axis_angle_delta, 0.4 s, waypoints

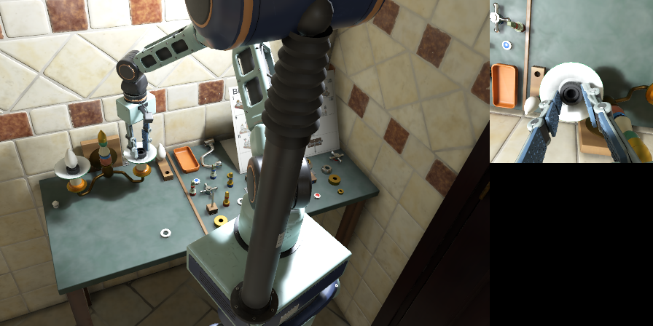R 586 3 165, 0 0 -100, -16 99 0, 35. Base. Camera -355 473 1049, 53 -52 -67, -64 -76 9

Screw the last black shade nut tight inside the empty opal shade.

rotation: 0.00 0.00 -1.00 4.0; gripper: 3.0
base: 0.0 0.0 0.0
